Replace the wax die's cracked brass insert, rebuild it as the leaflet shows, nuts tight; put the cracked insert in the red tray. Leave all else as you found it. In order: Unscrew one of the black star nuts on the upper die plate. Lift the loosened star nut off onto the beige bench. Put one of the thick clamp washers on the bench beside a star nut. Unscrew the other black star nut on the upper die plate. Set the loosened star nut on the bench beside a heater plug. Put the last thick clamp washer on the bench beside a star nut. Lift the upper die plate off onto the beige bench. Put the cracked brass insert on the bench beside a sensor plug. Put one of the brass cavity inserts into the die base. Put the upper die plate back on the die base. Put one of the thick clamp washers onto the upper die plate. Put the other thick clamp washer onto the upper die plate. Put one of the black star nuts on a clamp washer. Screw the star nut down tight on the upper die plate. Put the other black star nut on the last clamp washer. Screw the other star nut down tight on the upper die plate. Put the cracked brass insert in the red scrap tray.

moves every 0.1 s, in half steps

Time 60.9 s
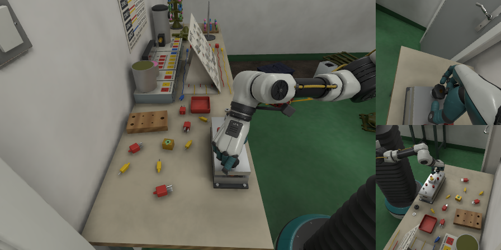C542 R528618338500600501438501421026t517518607i516575608m506544569r490541560l478540554e619574369

R502496499498620501500m500499505r500499505
R503498500500620500500r500499505l501499504
R503498500501620502500r500500502l500500502
R504498499503622500500
R503498498503622500500l500500501
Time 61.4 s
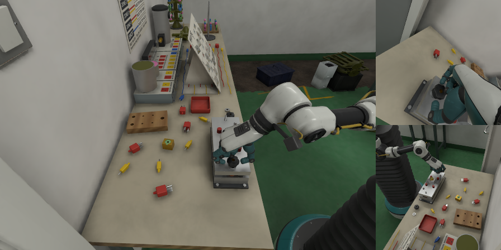C542 R528618338500600499400500509025t517519606i517575608m506543574r490540566l479539559e630580349

R502498496503624500500
R503498498503628500500t500505500i500495500
R502498496503632500500
R502496496502634499500i500495500
R500496497502634499500i501495500
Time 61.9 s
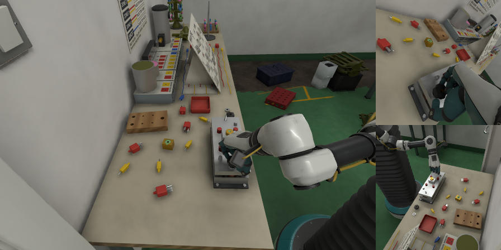C542 R528618337500600499459501591019t517523606i517570608m506543574r490540566l479539560e618575330

R502494499503598500500i500499500
R503496500503508500500t500502500
R506496501502420499500t501503500i500501499
R507496502502376499500t500501500i500498499
R504494502500368500500t500506498i501492497m500500498r500500498l500500498
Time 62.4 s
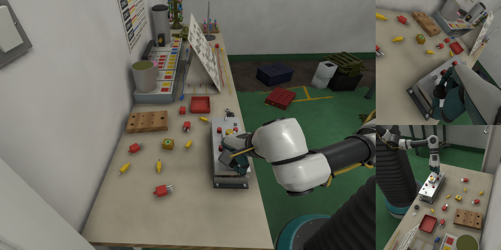C542 R528618337500600500454501589017t518525607i517570608m506543574r490540566l479539560e619575330

R501496502501370502500t500512495i502486494m500500497r500500497l501500497
R497496500501372502500t501514494i503484493m500500497
R497496500501374502500m500500497r500500497l501501497
R498494497498378501500t501514495m500500497r500500497
R498494497498380501500m500500497l500500498
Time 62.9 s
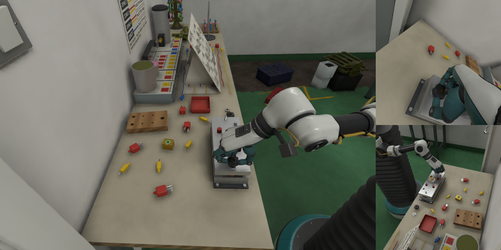C542 R528618338501600501400501504014t518526606i517567607m506544569r490540562l479540556e630580349

R499494496498382501500m500500497r500500497l500500498
R499494496498382501500
R499494496499380498500m500500497r500501497l500501498
R499496496499378498500
R499496496497378500500
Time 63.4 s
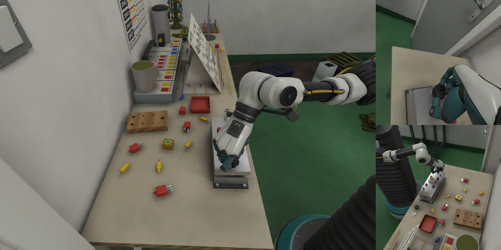C542 R528618338500600501442501419014t517526606i517567607m506544565r490541558l479540553e618573369

R501494494497378500500m500501498r499501499l500501498
R501494494499380498500
R501494494499390498500t501510496i502490496r500501499l500500499
R502494496499432498500t500503499i500497499m500499501r501500500l500499501
R502494496500486500500t499499500i500501500r501499501
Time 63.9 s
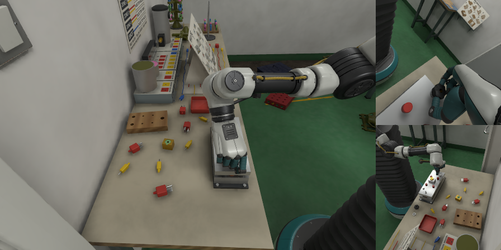C542 R527618337500600500527500404015t519526606i518567607m506544563r490542557l478541551e596562360

R503496498502550499500t498496501i499503500
R503496500502594499500t498495500i500505500m500500501
R506498501500618500500t498494500i499507500m500500505r499500503l500500502
R504498502501622502500t499495499i500504500m500500506r499499504l501499505
R503498500498624501500t500498500m500500506
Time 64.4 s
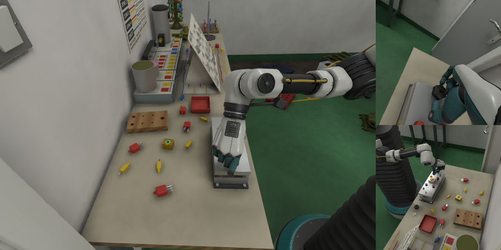C542 R528618337500600501460501409025t516519607i517574607m506543569r490540560l478540554e613571369

R502498499498624501500m500500505r500501504l500500503
R502498499500622503500t500501500r500501503l500500502
R502496499501618502500r500501503l500500502
R503496500503620500500m500500501r500500502
R503496500503620500500
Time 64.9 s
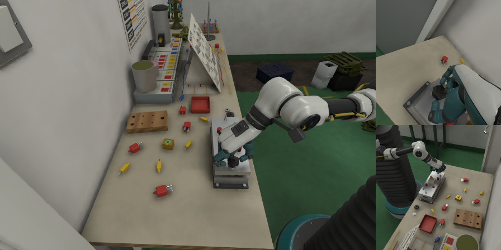C542 R528617338501600499401501485025t516519606i517574607m506543573r490541565l478539559e629580355

R503498498503622500500r500499501l500500501
R503498498503626500500
R503498498503628500500t501504500i500495500r500500501
R502496499503630500500
R500496497503634500500i500495500
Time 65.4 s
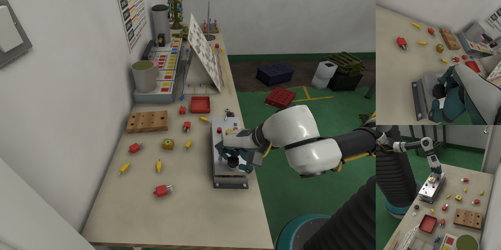C542 R529618338501600498436502577020t517522606i517571607m506543574r490540566l478539560e623577333

R500494497503636500500t500502500i500495500
R502494496504624499500t500503500i500500501
R503492498504580499500t500503500i500501500
R504494499504536499500t500501500i500499500
Rt500504498i501492497m500500499r500500498l501500499
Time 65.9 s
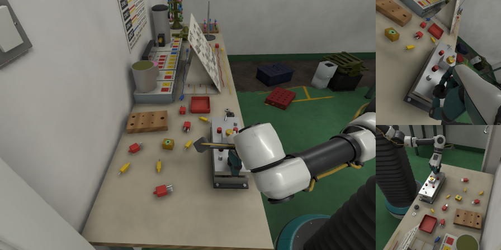C542 R528618337500600500511500599017t517525607i517570608m506543574r490540566l478539560e605567326

R504494499t501508497i502487495m500500497r500500497l501500497
Rt500505498i501491497
R503494498498468501500t500507498i501492497m500500497r500500497
R503494498498420501500m500500497r500500497l501500498
R504494499500382500500t500509497i502490496m500500497l501500498
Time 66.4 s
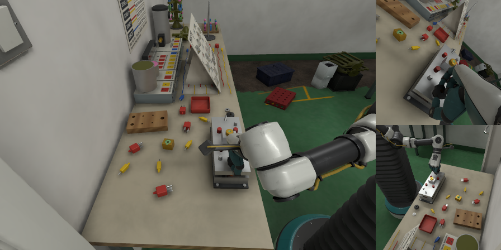C542 R528618337500600499490501599015t517525606i517567608m506543570r490540562l479539556e611570327

R503494500501368502500t500510497i502489496m500500497r500500497l500500498
R501494502501368502500i502488495m500500497r500500497l500500498
R500494500501370502500m500500497l500500498
R500494500501372502500i502489495m500500497r500501497l500501498
R500494500500374503500l500501498
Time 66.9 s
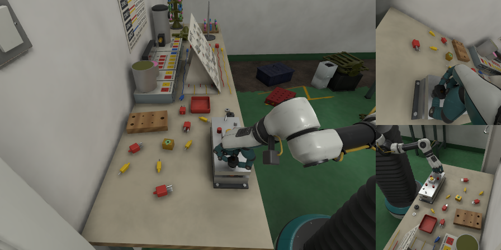C542 R528618338501600500408501538015t518525607i517567608m507543565r490540558l479540553e629580341

R500494500500376503500
R500494500498380501500i502490496m500501499r499501499l500501499
R499494498498382501500
R500494497498380501500
R500494497498380501500t500509497m500501499r500502499l500501499
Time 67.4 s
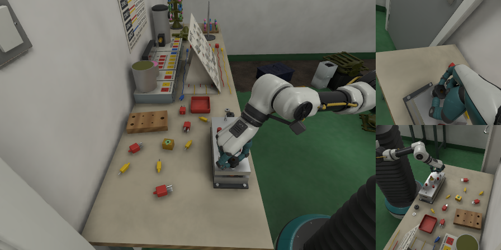C542 R528618338500600501418501443015t518526607i518567608m506544563r490541557l478541551e624577365

R500494497497378500500
R500494497497378500500
R500494497497380500500
R500494497498378501500
R501494494499400498500t500505498i501494498
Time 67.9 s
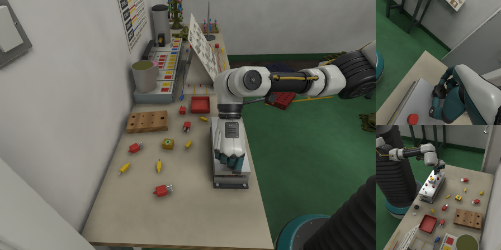C542 R528618337499600501504501400016t518525607i518567608m506545563r490543556l478542551e603566365

R500494497499444498500t500501500i500499500
R500494497499506498500t499498500i500502500
R502496499500564500500t498496500i499504500
R503496500501604502500t498493500i499506499m500499502r500499502l500499501
R504496502500620500500t499494500i499506499m500499506r500498504l500498504
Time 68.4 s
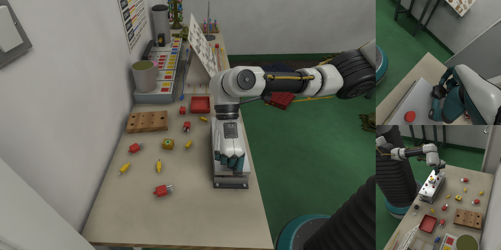C542 R527618337500600501493501400022t517521607i517571608m506545563r490543556l478542551e605567367

R503496500498622501500t499498499i499503499r500497505l501497504
R502498499498622501500m500500506r500499506l501498505
R503498498501620502500m500500506l501500503
R502496499501620502500t500501500r500500504l500500503
R502496499501618502500m500500503l500500503
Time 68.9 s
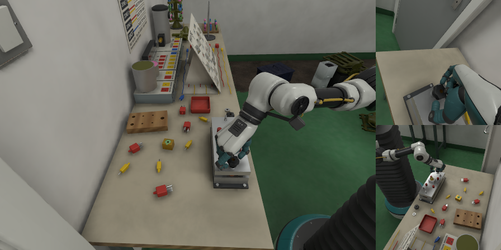C542 R528617338501600500412500453025t516519606i516575607m506544573r490541564l479539557e626578363

R502498499501618502500r500500502l500500502
R503500500503620500500m500500501
R502498499503624500500r500500501l501500501
R503498498503626500500
R502498496503628500500t501504500i501495500
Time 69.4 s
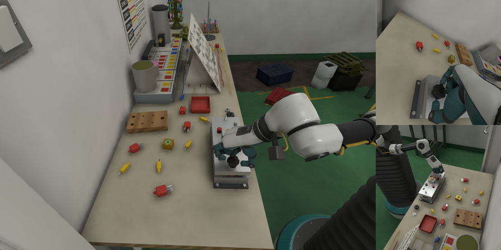C542 R528617338500600498413501550025t516519606i516575607m506544574r490541566l479539559e628579339

R502496496502630499500
R502496496502634499500
R502496496503636498500i500496500
R503494498504590499500i500496501
R502494499503496498500t500502500i499500500
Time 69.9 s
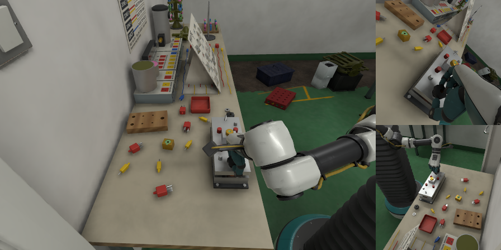C542 R528617337499600499497501600018t517524606i517569608m506544574r490540566l479539560e609569327

R504496499502412499500t500503500
R506496501500374500500t500501500i500498499
R504494502501368502500t500503499i501493498m500500499r500500499l500500499
R498494501501370502500t500506498i501490497m500500497r500500497l500500497
R496496498501372502500t500508497i502489496
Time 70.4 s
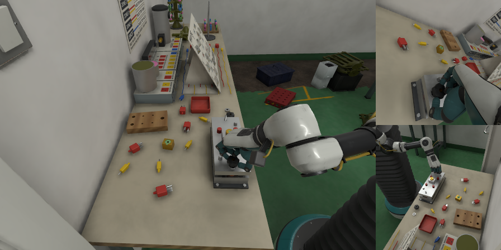C542 R529617338501600500420501560016t517525606i517568608m506544573r490541565l479539559e627579337

R498496497501376502500t501509497m500500497r500500497
R498496497500378503500t501509497m500500497r500500497l501501498
R499494496498380501500m500500497l501501498
R499494496498382501500m500500497r500500497l501501498
R501496494500382500500i502490496m500500497r500500497l500500498
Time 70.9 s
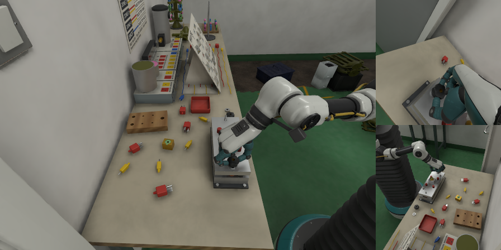C542 R528617338500600501407500464015t517526606i517567608m506544568r490540561l479540555e628579360

R501496494499380498500
R501496494499378498500m500500497r500501497l500500498
R501496494497380500500
R503494495497380500500m500500497l500501498
R503494495499380498500
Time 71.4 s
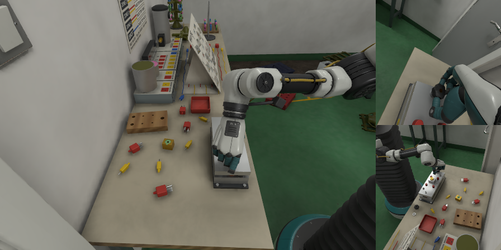C542 R527617337500600501481501402015t517526606i518567608m507544564r490541557l479540552e608569368

R503494495500392500500t501505499i501493498m500501499
R503494495498436501500t500501500i500498500m500500501l500499501
R505494496500492500500t500498500i500501500
R506496501500556500500t499497500i500504499
R504498502501598502500t498494499i499507499m500500502r500500501
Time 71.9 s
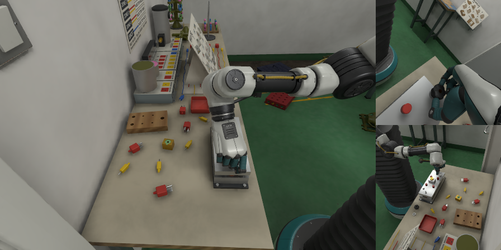C542 R527617337500600500515500401018t517523607i517569608m507544564r490541557l478540552e599564363

R504498502500620500500t499494499m500499505r500499504l501499502
R503498500500624500500t499497499m500500506r500499503l501499505
R502496499498624501500i500501500m500500506r500499506
R500496497500622503500t500501500m500500505
R502496499501622504500r500500504l500500502
